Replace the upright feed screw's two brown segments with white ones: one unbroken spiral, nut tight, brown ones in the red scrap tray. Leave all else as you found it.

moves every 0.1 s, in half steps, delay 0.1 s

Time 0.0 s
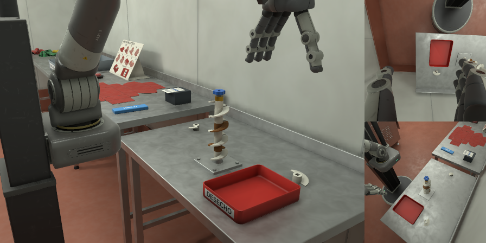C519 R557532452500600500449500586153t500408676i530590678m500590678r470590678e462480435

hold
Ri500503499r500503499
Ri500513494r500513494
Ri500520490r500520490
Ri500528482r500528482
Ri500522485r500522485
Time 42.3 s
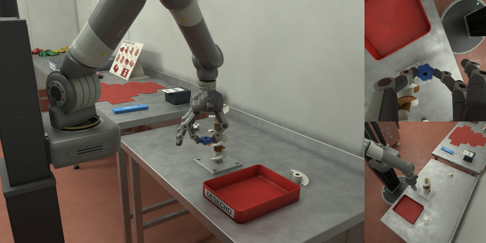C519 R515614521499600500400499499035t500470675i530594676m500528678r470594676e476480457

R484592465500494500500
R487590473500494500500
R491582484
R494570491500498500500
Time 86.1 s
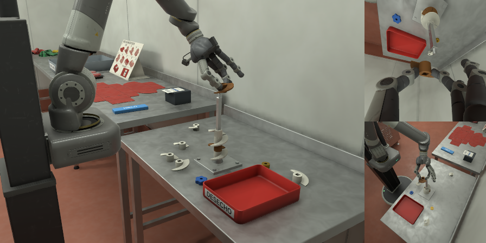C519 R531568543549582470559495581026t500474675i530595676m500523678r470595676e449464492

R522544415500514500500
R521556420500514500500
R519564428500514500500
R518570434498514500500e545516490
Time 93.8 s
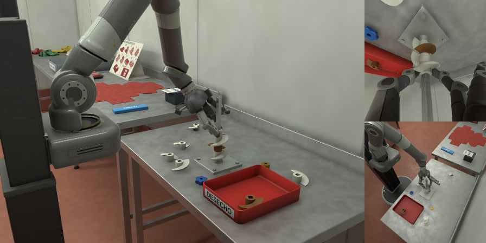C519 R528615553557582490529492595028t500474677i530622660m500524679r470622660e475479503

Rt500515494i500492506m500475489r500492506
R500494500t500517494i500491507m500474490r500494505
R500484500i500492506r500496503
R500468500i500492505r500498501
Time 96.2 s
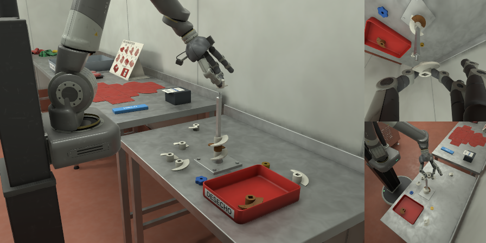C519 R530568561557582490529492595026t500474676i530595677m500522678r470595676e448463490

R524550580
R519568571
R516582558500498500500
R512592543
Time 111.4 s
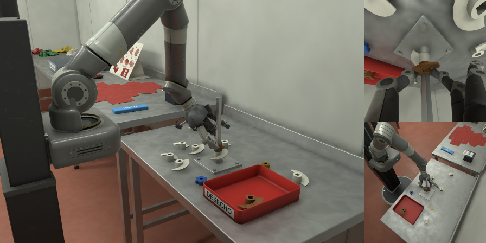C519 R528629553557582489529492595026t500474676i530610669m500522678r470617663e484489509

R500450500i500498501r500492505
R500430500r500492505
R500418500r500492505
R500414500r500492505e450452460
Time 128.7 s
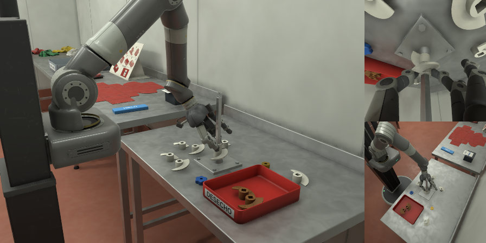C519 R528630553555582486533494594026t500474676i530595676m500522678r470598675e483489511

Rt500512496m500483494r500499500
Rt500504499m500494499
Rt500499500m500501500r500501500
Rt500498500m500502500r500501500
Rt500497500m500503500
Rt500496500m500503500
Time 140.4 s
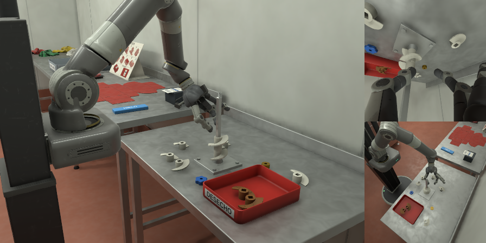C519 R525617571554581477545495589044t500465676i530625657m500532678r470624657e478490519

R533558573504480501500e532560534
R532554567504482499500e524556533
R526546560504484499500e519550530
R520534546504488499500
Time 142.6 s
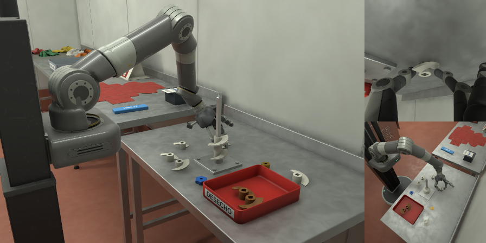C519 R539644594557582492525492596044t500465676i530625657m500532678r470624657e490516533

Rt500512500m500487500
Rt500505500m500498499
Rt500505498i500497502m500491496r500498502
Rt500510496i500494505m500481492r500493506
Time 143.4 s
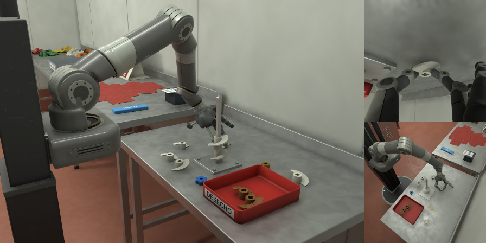C519 R539644594557582492525492596026t500474676i530618663m500523678r470617663e490516533

R500468498t500515495i500492505r500492505
R499448496i500492505r500492505e493466480
R499430494i500492505r500492505e489454472
R496420489i500492505r500492505e483446468
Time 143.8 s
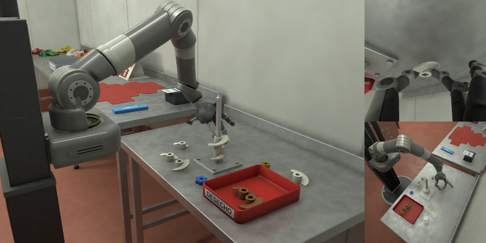C519 R539637594557582492525492597026t500474675i530607670m500523678r470607670e488511531

R495412483i500492505r500492504e480440464
R494408477
R493408470500502500500
R491406470i500499500r500496501
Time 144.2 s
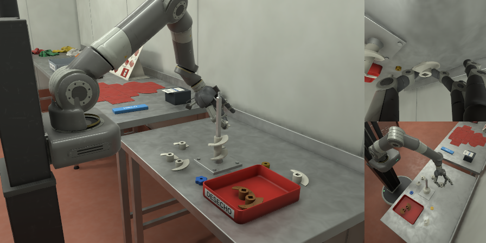C519 R538618590557582492525492597026t500474675i530599675m500523678r470598675e484497522

R491406470498502500500
R493406470498504500500e466448455
R491406470i500499500
R491406470i500498501
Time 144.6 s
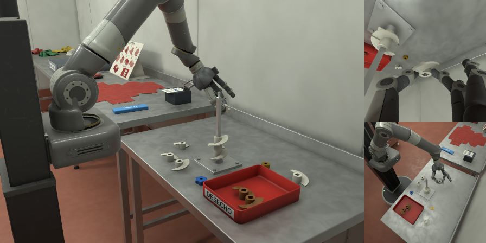C519 R536597584557581491526492596026t500474675i530598675m500523678r470594676e476484512

R490410464500502502500
R488416453
R485426440498504500500
R479440427
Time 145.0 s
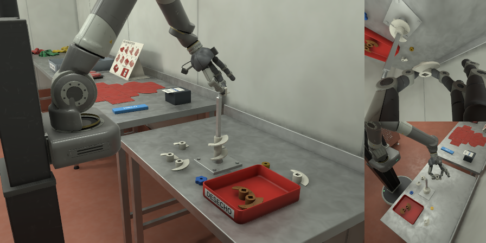C519 R534577575557582491527492596026t500474675i530596676m500523678r470594676e464472501

R477458425
R481476429500502502500
R486490445
R490496464
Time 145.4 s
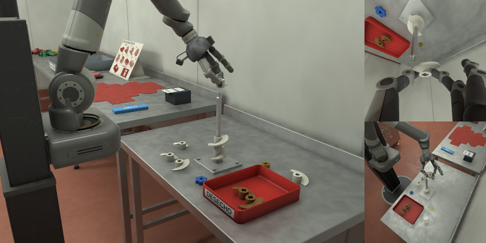C519 R529567559557582490528492596026t500474675i530596676m500523678r470594676e447463491

R495498481
R499500492
hold
hold
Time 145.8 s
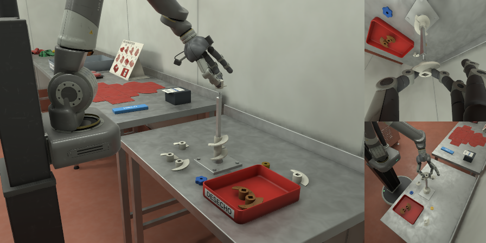C519 R528567554556582490529492596026t500474675i530596676m500523678r470594676e442462489

hold
R500510500498504502500
R500520498497506504500
R502530498
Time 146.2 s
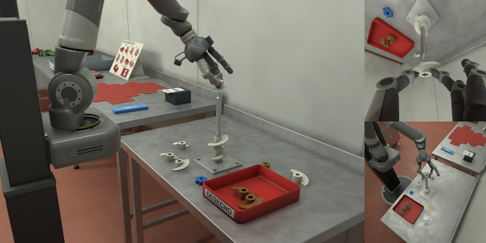C519 R528568554556582488530493595026t500474675i530596676m500523678r470594676e443462489

R500536498500502500500e532510502
R498540500
R500544500
R500558500
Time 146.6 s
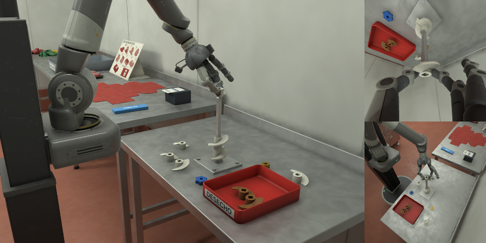C519 R528576553555583486532494595026t500474675i530596676m500523678r470594676e450464490

R500572500
R500582500
R498586500
R498586500
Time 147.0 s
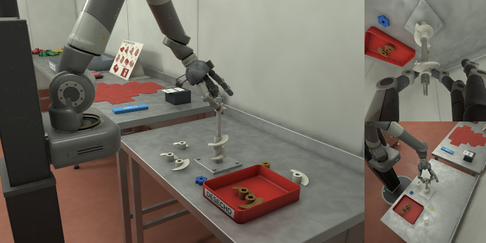C519 R528591553555583486532494595026t500474675i530596676m500523678r470594676e460469495

R500584500
R500570500e549536521
R498554500
R498536498
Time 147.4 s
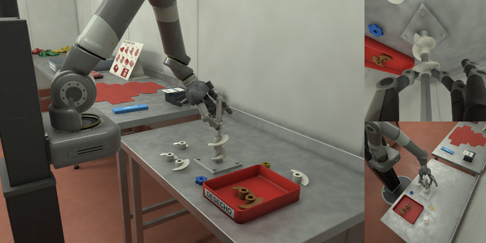C519 R528609553555583486532495595026t500474676i530596676m500523678r470594676e472477501

R500520500
R500508500
hold
hold
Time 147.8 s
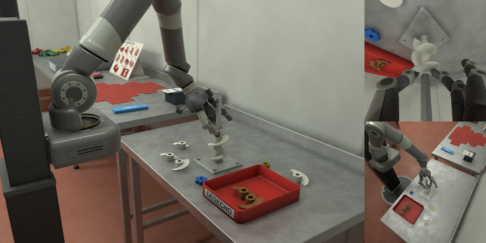C519 R528615553555583486532494595026t500474676i530596676m500523678r470594676e475480503

Rt500508498m500488497
R500500500t500501500m500499500
Rt500498500m500501500
Rt500497500m500502500
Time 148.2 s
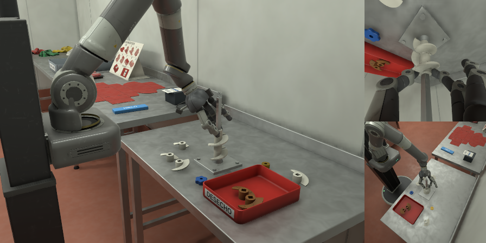C519 R528615553555583487532494595028t500473676i530596676m500524678r470594676e475480503

Rt500496499m500503499
Rt500493500i500508496m500507500r500509496
Ri500517490m500507500r500519490
Rt500496500i500517490r500518490
Ri500516489r500516490
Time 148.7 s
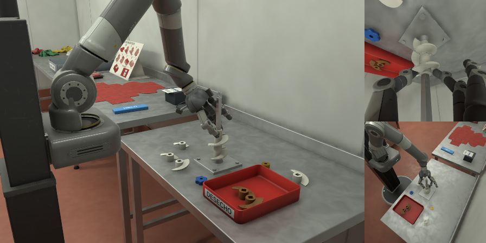C519 R528615553555583487532494595040t500467676i530602673m500530678r470602672e475480503

Ri500514489r500513491
R498496500i500511491r500511492
R491488502r500507494
R481474505i500504497
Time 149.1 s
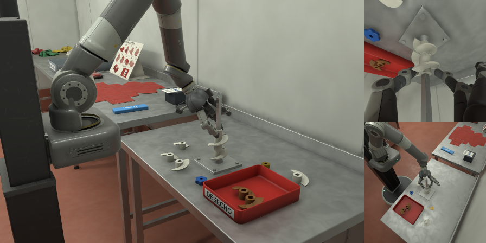C519 R528615553555583487532494595044t500466676i530621660m500532678r470621660e475480503

R470458509
R458458508500502500500r500504496
R448472507500506500500
R445498502500508500500
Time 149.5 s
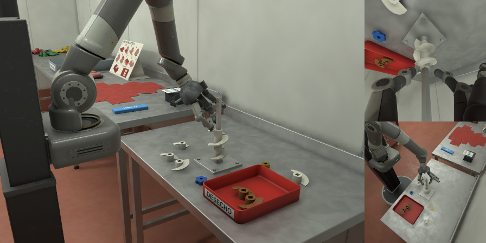C519 R521607555555582487532494594044t500466676i530625657m500532678r470621660e468475502

R440530495498512500500
R437554488498514502500
R435566486498514500500e530536544
R434570484498516500500
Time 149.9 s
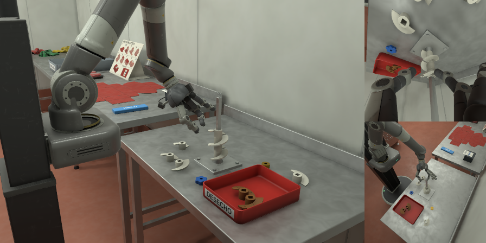C519 R508612554554582482540494591044t500466676i530625657m500533678r470622660e467476507

R432572483500516500500
R437566486500514500500
R447556488498512500500
R461542491500508502500
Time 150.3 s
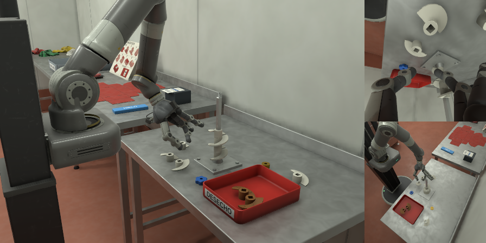C519 R493627550552582475551494586044t500466676i530625657m500533678r470622660e474486519

R475526493500504502500
R487514494
R494504499500502500500
hold
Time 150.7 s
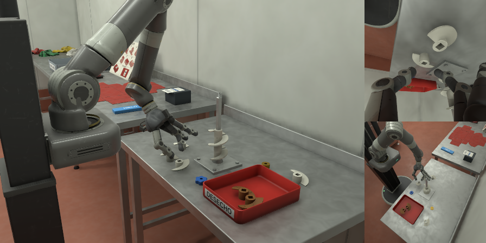C519 R487634548551582472554495584044t500466676i530625657m500533678r470622660e475492526

hold
hold
R504508499
R507520495
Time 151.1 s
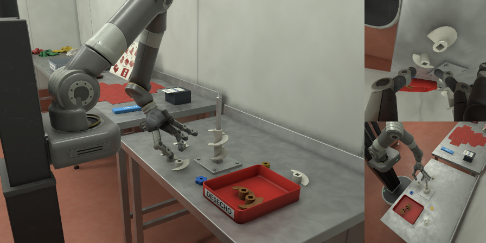C519 R487634549550582472555495583044t500466676i530625657m500533678r470622660e475492526

R512532492500502500500
R514540492
R512534492e523530510
R507522495
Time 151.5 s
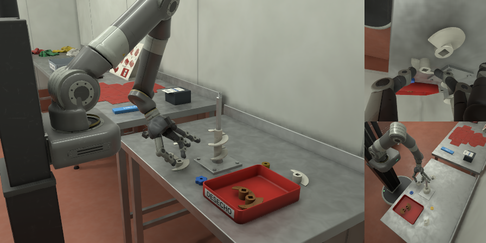C519 R489642547550582471556495583044t500466676i530625657m500533678r470622660e479497528

R504510499
hold
R500500500
hold
Rt500504500m500496500r500503497
Rt500511500m500488500
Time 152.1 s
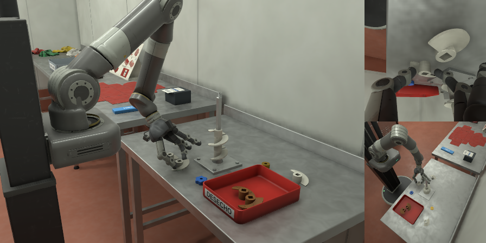C519 R490644547550582471556495583044t500466676i530625657m500533678r470622660e481500529

Rt500511500m500488500
Rt500511500m500488500
Rt500501499m500496498r500503497
Rt500506497i500497503m500487494r500501499
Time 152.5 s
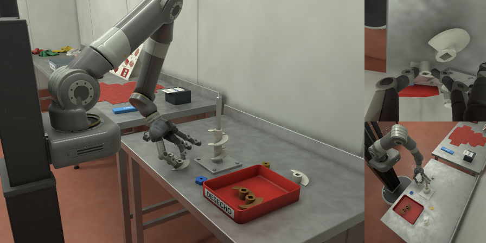C519 R490644547550582471556495583028t500473676i530625657m500525679r470621660e481499529

Rt500511495i500493506m500479491r500497503
Rt500514495i500492507m500478491r500494505
R500498500t500516495i500492506m500478492r500492506
R500490500t500515495i500492506r500492506
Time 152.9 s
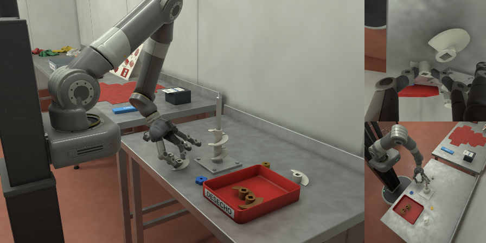C519 R490644547550582471556495583026t500473675i530619662m500523677r470618663e481500529

R500478500i500492506r500494504
R500458500i500492505r500495503
R504438501i500492505
R508424501i500495503r500495503
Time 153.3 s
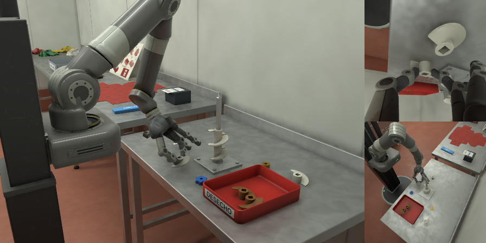C519 R490639547550582471556495583026t500474675i530610669m500523678r470609670e479495526

R512416502i500494503r500494503
R520410504e458438439
R524406504i500495503r500495502e457442437
R528406503i500495502r500495502
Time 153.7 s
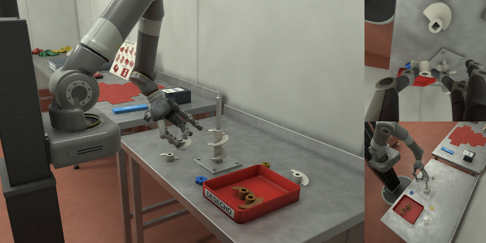C519 R493620547550582472555495583026t500474675i530602673m500523678r470602673e470481514

R528406505r500495503
R527406507r500495502
R528406505498498500500i500497501
R528406505
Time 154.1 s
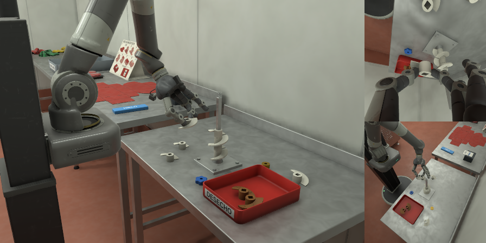C519 R499599548550582472555495583026t500474675i530597675m500523678r470597676e457469502

R528406505
R535410507
R545416508
R563430512
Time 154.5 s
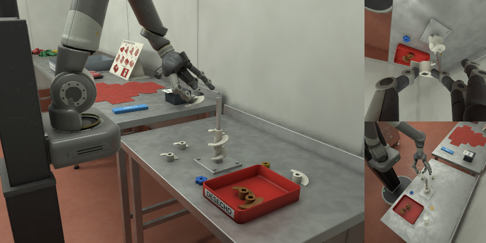C519 R505578550550582472554495584026t500474675i530595676m500523678r470595676e444463494

R577450514e529508495
R577474514e546514502
R569492513500498498500e546514506
R547500511500498498500
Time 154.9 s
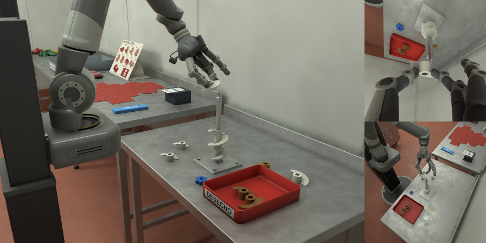C519 R521566553550582472555496583026t500474675i530595676m500523678r470595676e448464493

R528502505
R512502502
R502500500
hold
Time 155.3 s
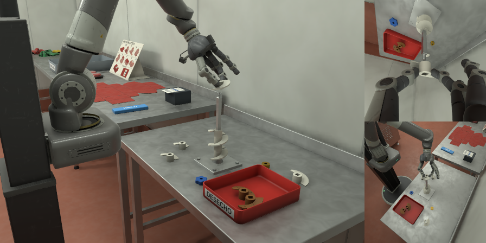C519 R528567554550582472554495584026t500474675i530595676m500523678r470595676e454466494

hold
R498508500498498500500
R498518498496496499500
R498528498496496497500
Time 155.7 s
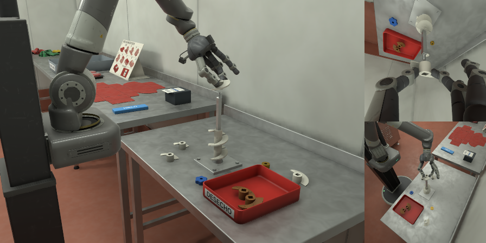C519 R528567554551581472554496584026t500474675i530595676m500523678r470595676e454466495

R498532498
R500534500
R500538500
R500546500
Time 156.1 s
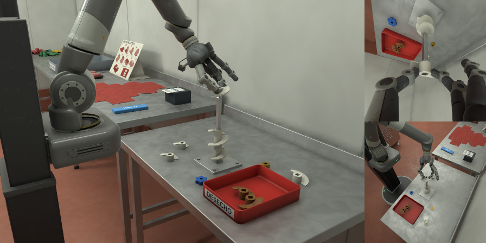C519 R528574554552580471552496585026t500474675i530595676m500523678r470595676e457468496

R500556500
R500568500
R500576500e545530519
R500578500
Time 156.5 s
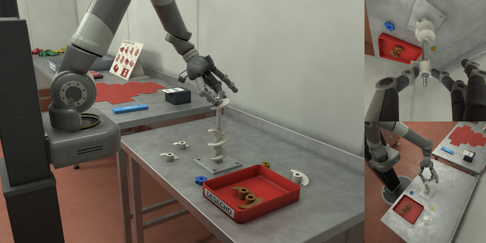C519 R528587554552580471552497585026t500474675i530595676m500523678r470595676e464472500

R498574500
R498558500
R500542500
R500528500
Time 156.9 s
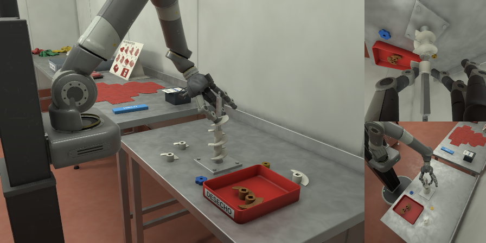C519 R528603554552580471552497585026t500474675i530595676m500523678r470595676e472479505

R500518500
R500508500
hold
hold
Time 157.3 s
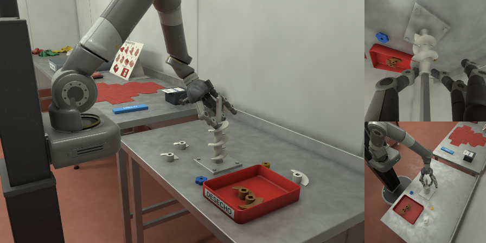C519 R528607554552580471552496585026t500474675i530595676m500523678r470595676e475481507

Rt500511496m500483494
Rt500504499m500494498
Rt500499500m500501500
Rt500498500m500502500
Rt500496500m500503500
Rt500496500m500503500
Rt500493500i500514493m500507500r500514493
Rt500495500i500520489r500517491
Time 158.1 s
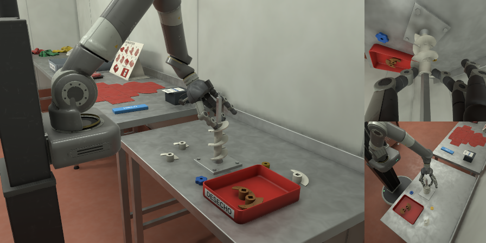C519 R528607554552580472552496585033t500470675i530595676m500527678r470595676e475481507

Ri500520488m500504500r500521488
Ri500516489r500517488
R498498500i500511491r500513490
R493490503i500508494
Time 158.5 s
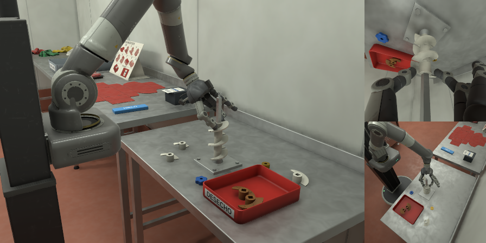C519 R528607554552580472552496585044t500466676i530616664m500532678r470617663e475481507

R488480508
R477464514i500504496r500505496
R467454522500498500500i500502498
R458464531500496502500e480486500
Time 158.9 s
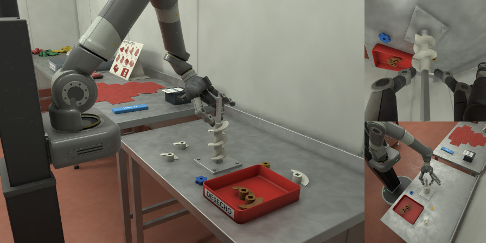C519 R525603556552580472552496585044t500465676i530623658m500532678r470622659e471478506

R452486540500494502500e490498512
R451520546500492500500e502512531
R448548551502488498500e514526545
R447564553502488500500e521536553
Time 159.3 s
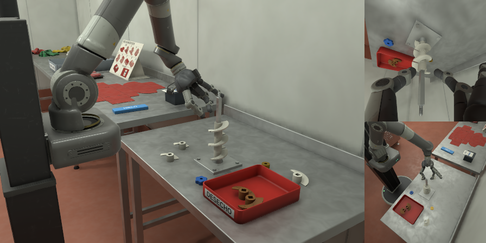C519 R515600564553581475548496588044t500465676i530625657m500532678r470625657e469477509

R449568554502486500500e520542557
R449570554502486500500
R447568553504486501500
R449568556504486501500
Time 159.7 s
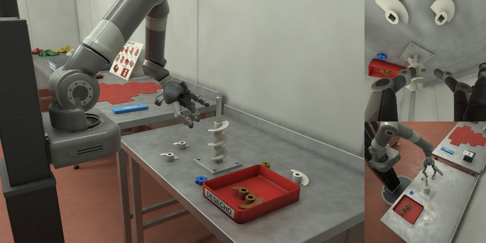C519 R503615576556581481539495592044t500465676i530624657m500532678r470625657e473487522

R449566554504486501500
R455560547504486501500
R463550538502488500500e503542541
R475534528502492500500
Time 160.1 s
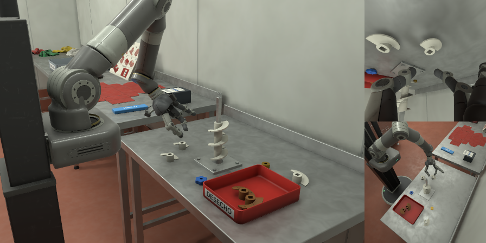C519 R492629588557581488529493595044t500465676i530624657m500532678r470625657e473497536

R485520516502496500500
R493508507
hold
hold
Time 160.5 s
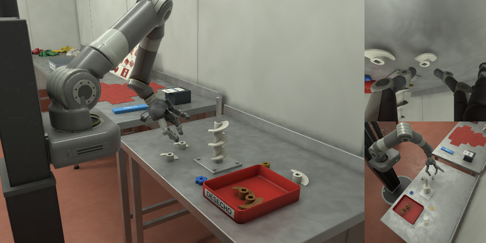C519 R488635592557581491526493596044t500465676i530624657m500532678r470625657e473502540

hold
R504508499500498500500
R509520498
R513532496
